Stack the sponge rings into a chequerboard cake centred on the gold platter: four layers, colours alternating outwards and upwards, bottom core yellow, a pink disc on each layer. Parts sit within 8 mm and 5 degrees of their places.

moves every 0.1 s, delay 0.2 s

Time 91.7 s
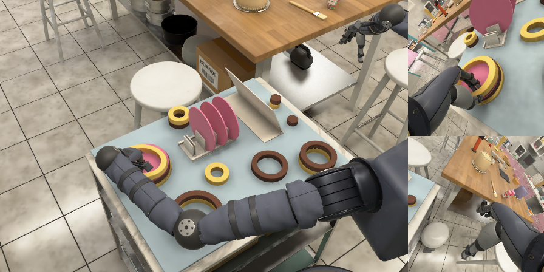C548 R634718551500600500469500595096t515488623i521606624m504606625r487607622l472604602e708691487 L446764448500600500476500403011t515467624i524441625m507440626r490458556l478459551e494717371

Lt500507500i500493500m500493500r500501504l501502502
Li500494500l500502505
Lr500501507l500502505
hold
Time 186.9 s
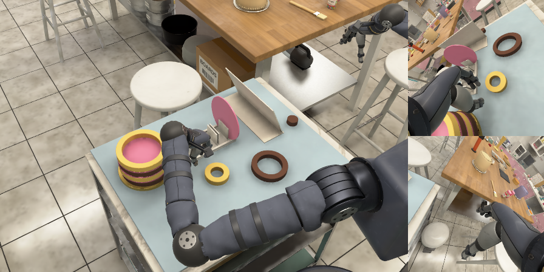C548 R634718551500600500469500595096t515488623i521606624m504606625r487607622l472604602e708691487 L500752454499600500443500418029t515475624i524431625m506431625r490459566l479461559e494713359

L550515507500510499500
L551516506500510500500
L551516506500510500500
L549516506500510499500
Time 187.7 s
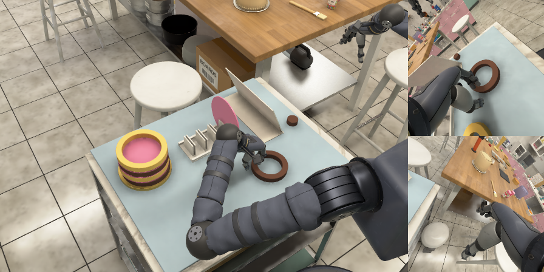C548 R634718551500600500469500595096t515488623i521606624m504606625r487607622l472604602e708691487 L543766459500600500422500438029t515475624i524431625m506431625r490459566l479461559e501731371

hold
hold
hold
hold
L500507499
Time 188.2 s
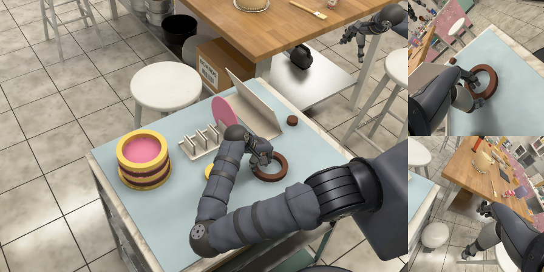C548 R634718551500600500469500595096t515488623i521606624m504606625r487607622l472604602e708691487 L547767460500600500419500441029t515475624i524431625m506431625r490459566l479461559e503734374

L500513499t500495500i500504500m500503500
L500515499m500504500
L500514500t500495500i500505500m500504500
L500510500t500495500i500505500m500504500
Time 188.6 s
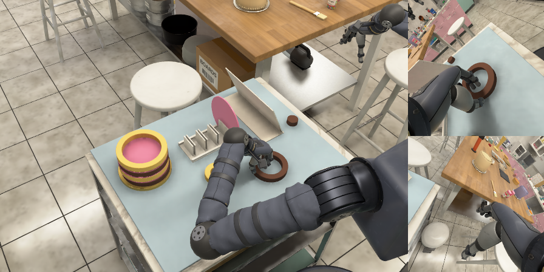C548 R634718551500600500469500595096t515488623i521606624m504606625r487607622l472604602e708691487 L547770460500600500419500441028t515475624i524432625m506432625r490459566l479461559e503735373

L500506500t500496500i500505500m500504500
Lt500501500i500505500m500504500
Lt500498499i500501500m501500500
Lt501492498i499502499m500501499r500500499l500500499
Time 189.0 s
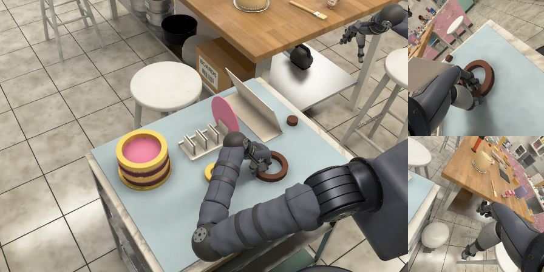C548 R634718551500600500469500595096t515488623i521606624m504606625r487607622l472604602e708691487 L547775460500600500419500441017t515469625i524438626m506437625r490459566l479461559e504736372

Lt502487497i499503499m500502499r500500497l500500497
L500499500t501489497i499504498m499503498
L500492500i499505498m500505498r500500497
L498482500500499500500r500500497l501499498
L486472499500496500500l501499498
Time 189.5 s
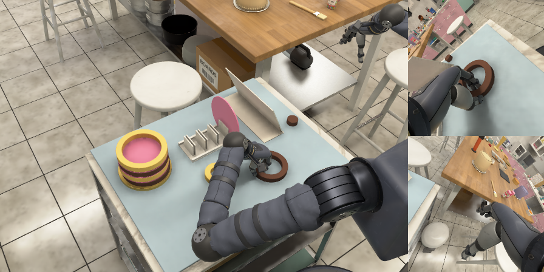C548 R634718551500600500469500595096t515488623i521606624m504606625r487607622l472604602e708691487 L547775459500600500419500441015t515468624i524438626m506437625r490459563l479461557e504736372

L473467498500493500500r500500497l501499498
L462469497500491500500l500500498
L455473496500490499500r500499497l500500498
L451476497500490499500
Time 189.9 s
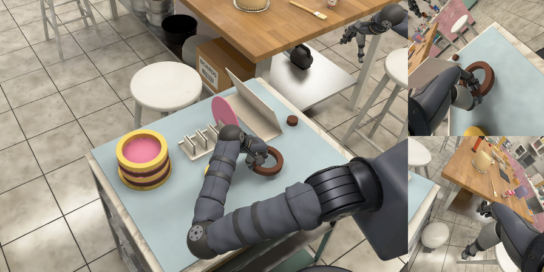C548 R634718551500600500469500595096t515488623i521606624m504606625r487607622l472604602e708691487 L541764459500600500423500436014t515467624i523438625m507437625r490459560l479460554e501730371

L450478497500491500500r500499498l500499498
L449480496500491500500
L449481496500490500500e495484491
L449483496500490501500i500506499r500499499
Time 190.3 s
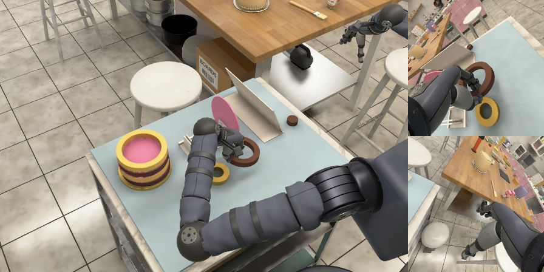C548 R634718551500600500469500595096t515488623i521606624m504606625r487607622l472604602e708691487 L523755458501600500432501427014t515467624i523438625m507437625r490459558l479460552e496720365

L448484497500490501500
L448484496499490500500
L448484496500490500500
L448485496500490501500
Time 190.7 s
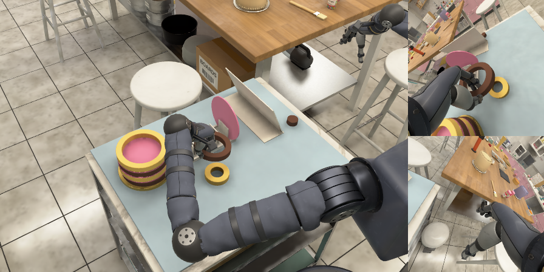C548 R634718551500600500469500595096t515488623i521606624m504606625r487607622l472604602e708691487 L498746456500600500445500417014t515467624i524439626m507437625r490458556l478459551e494713362

L447487497500490501500
L447489497500490500500
L447491497500490500500
L448496496500490501500
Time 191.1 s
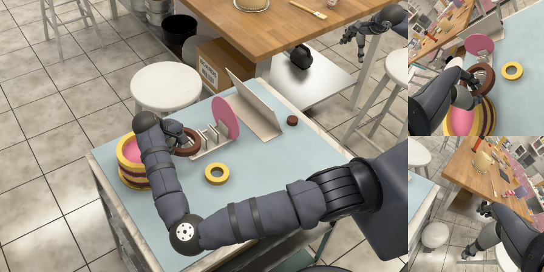C548 R634718551500600500469500595096t515488623i521606624m504606625r487607622l472604602e708691487 L475739455500600500458500409014t515467624i524439626m507438625r490458556l478459551e492710365

L451501496500491501500
L465507497499493501500
L480511499499495501500
L492509500
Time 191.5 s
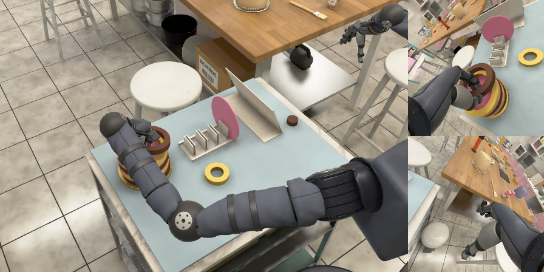C548 R634718551500600500469500595096t515488623i521606624m504606625r487607622l472604602e708691487 L452738453501600501472501404013t515467624i524439626m507438625r490458556l478459551e491709374

L498503501500499501500
hold
hold
hold
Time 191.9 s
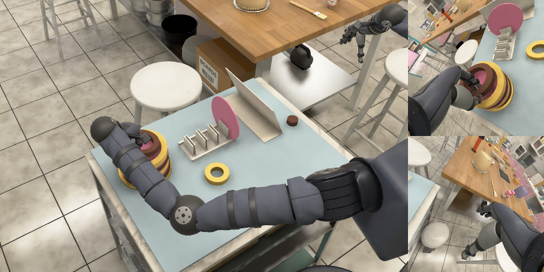C548 R634718551500600500469500595096t515488623i521606624m504606625r487607622l472604602e708691487 L447741453500600500476500403013t515466624i524439626m507438625r490458556l478459551e491710377

hold
L501505500505500504500
L501510501508500507500
L501511500506501505500
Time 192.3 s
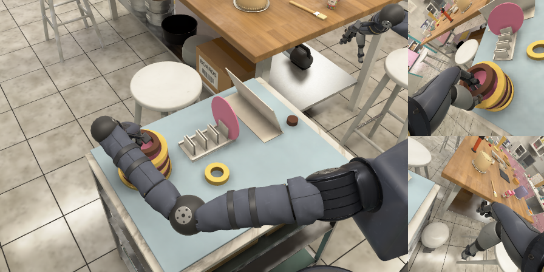C548 R634718551500600500469500595096t515488623i521606624m504606625r487607622l472604602e708691487 L447741454499600501476500403013t515466624i524439626m507438625r490458556l478459551e491710377

L501509500
L502506501
L503503500500500498500t500495499i499504498m499503499
L501503499499499495500t500498500i500501500m500501500
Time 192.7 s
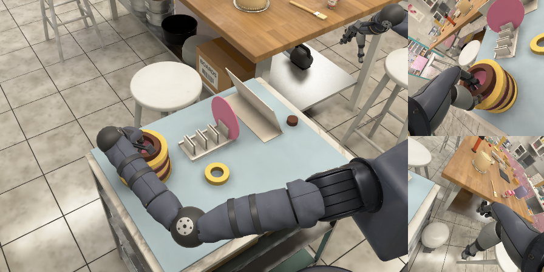C548 R634718551500600500469500595096t515488623i521606624m504606625r487607622l472604602e708691487 L447745454493599508475506403013t515466624i524439626m507438625r490458556l478459551e492712370

L499506499498499492500t500501500i500499500m500499500
L497506499498500493500t500502500i500498500m500498500
L496504499499500496500t500503500i500497500m500497500
L498502499499500498500t500504500i500496500m500495500
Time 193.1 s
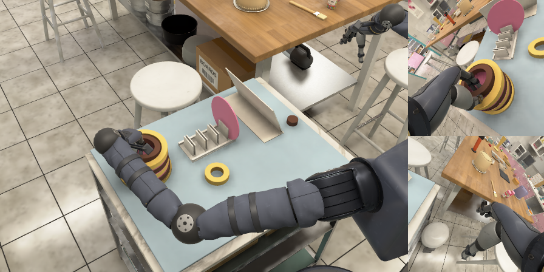C548 R634718551500600500469500595096t515488623i521606624m504606625r487607622l472604602e708691487 L447747454500600506477506403015t515467624i524438626m507437625r490458556l478459551e492713373

L500500499t500505500i500494500r500501502l500500503
Lr500502506l500501503
Lt500503500r500500505l501502506
L500499500r500501503
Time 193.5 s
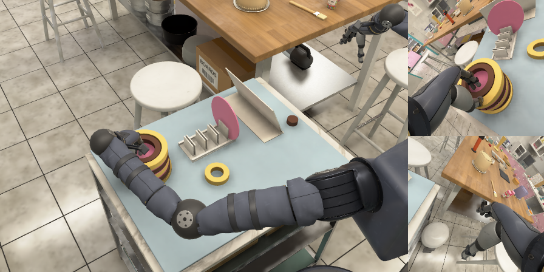C548 R634718551500600500469500595096t515488623i521606624m504606625r487607622l472604602e708691487 L447749453505600505477505403025t515473624i524432626m507432625r490458558l478459553e492713376

L503493500r500500502l500500503
L508486500500501500500r500500502l500500502
L522484499500502501500r500500502l500500502
L537486498500503501500r500500502
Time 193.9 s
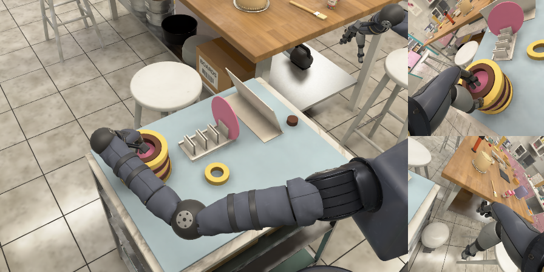C548 R634718551500600500469500595096t515488623i521606624m504606625r487607622l472604602e708691487 L448747453504600504477505403028t515474624i524431626m507432625r490459563l479460558e492713375

L547495497500504501500r500500502e501491464
L550503498500504500500r500500502
L551511498499504500500
L549515499499504500500r500501501
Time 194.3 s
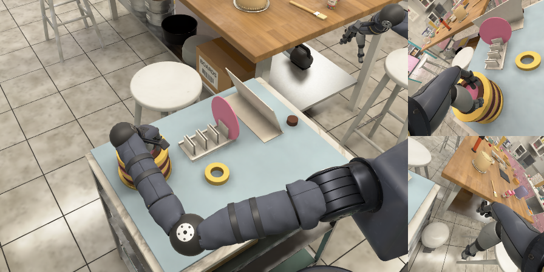C548 R634718551500600500469500595096t515488623i521606624m504606625r487607622l472604602e708691487 L464743452503600504472505404028t515474624i524431626m507432625r490459565l479461559e492710364

L548518499499504500500
L547520500499504500500
L545523500499503500500
L543525500499503501500
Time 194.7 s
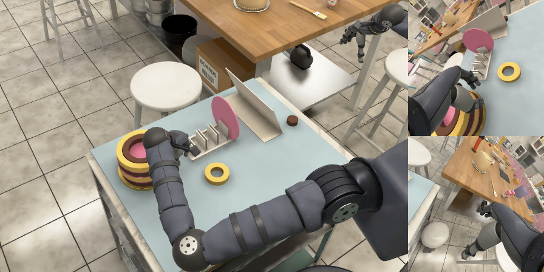C548 R634718551500600500469500595096t515488623i521606624m504606625r487607622l472604602e708691487 L485750452502600502466503406028t515474624i524431626m507432625r490460566l479461559e495711354

L540529500499503501500
L536530500499503500500
L525525500499503500500
L514517500
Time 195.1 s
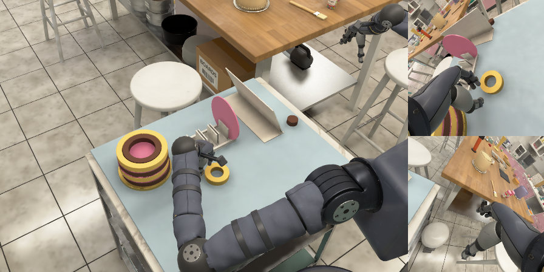C548 R634718551500600500469500595096t515488623i521606624m504606625r487607622l472604602e708691487 L501759452500600501463501407028t515474624i524431626m507432625r490460566l479461559e497716352

L506509500
hold
hold
hold
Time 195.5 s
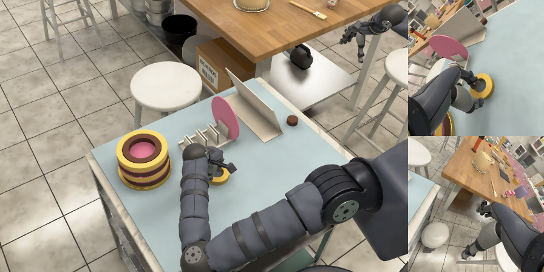C548 R634718551500600500469500595096t515488623i521606624m504606625r487607622l472604602e708691487 L509768452500600500460500408028t515474624i524431626m507432625r490460566l479461559e499720352

L500506500
L500513500t500497501i500505500m500503501
L500515500i500506500m500504501
L500513501t500496500i500506500m500505500
L500509501t500494500i500506500m500506500
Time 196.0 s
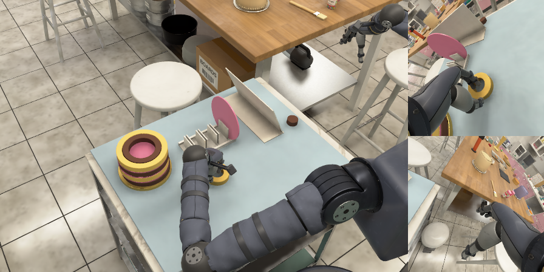C548 R634718551500600500469500595096t515488623i521606624m504606625r487607622l472604602e708691487 L509769451500600500460500408028t515474624i524431626m507432625r490460566l479461559e499721352

L500506500i500506500m500506500
Lt500499500i500502500m500501500
Lt501494498i499502499m499502499r500500499l500500499
Lt501493497i499502498m499502498r500500497l500500497
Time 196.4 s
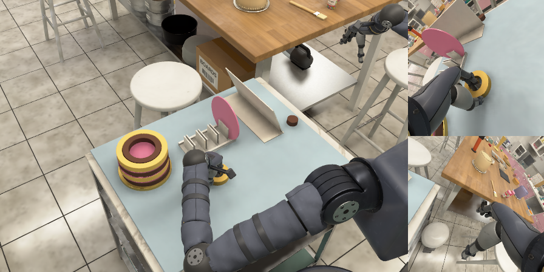C548 R634718551500600500469500595096t515488623i521606624m504606625r487607622l472604602e708691487 L509774452500600500460500408018t515471625i524439626m507438626r490460566l479461559e500723352

Lt501491498i499504499m500504499
L500500500r500500497
L499491500m500504499r500500497l501499498
L498480500
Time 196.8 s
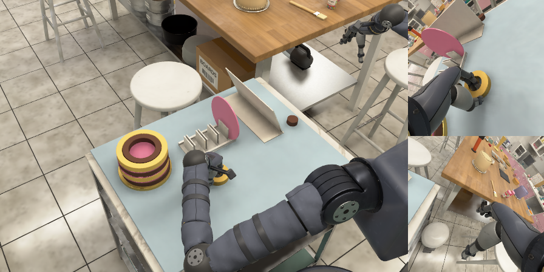C548 R634718551500600500469500595096t515488623i521606624m504606625r487607622l472604602e708691487 L509775452500600500460500408017t515470624i524439625m506438625r490460564l478461557e500723352

L491465501500498500500
L484455501500497500500t500493498r499499498l500500498
L474454502500497500500
L465458504500497500500
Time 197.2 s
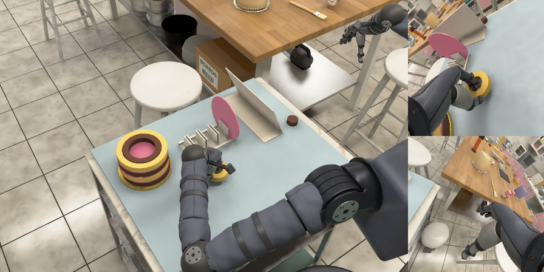C548 R634718551500600500469500595096t515488623i521606624m504606625r487607622l472604602e708691487 L507766452500600500461500408016t515469625i524439626m506438626r491460561l479460555e498719352

L458464505500496500500
L453470505500496500500
L450475504500497500500r500499499
L448479505500497500500
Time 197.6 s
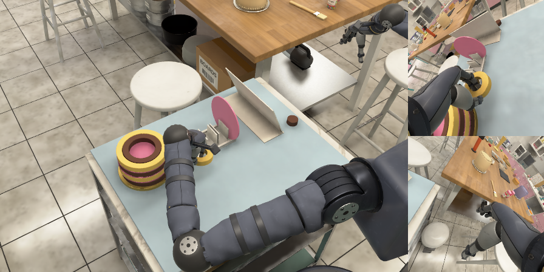C548 R634718551500600500469500595096t515488623i521606624m504606625r487607622l472604602e708691487 L493748454500600500466500406016t514469624i524439626m506438626r490459560l479460553e494710355

L447484505500496500500
L446489506500496501500
L446497506500496501500
L450504506500497501500
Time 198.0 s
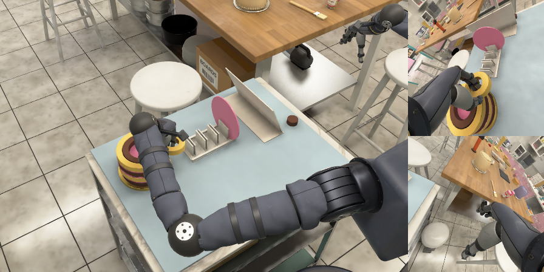C548 R634718551500600500469500595096t515488623i521606624m504606625r487607622l472604602e708691487 L473739455501600500470500405015t514469624i524439626m506438626r490459559l479460553e492708364

L465511504500498501500
L482514502500498501500
L493511500
L498504500
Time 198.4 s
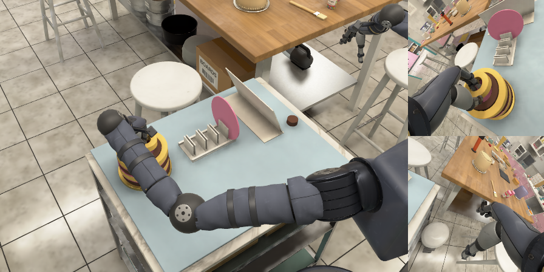C548 R634718551500600500469500595096t515488623i521606624m504606625r487607622l472604602e708691487 L450740458501600500475501403015t514469624i524439626m506438626r490459559l479460553e491710379

hold
hold
L500502501500500496500
L499503502499500491500
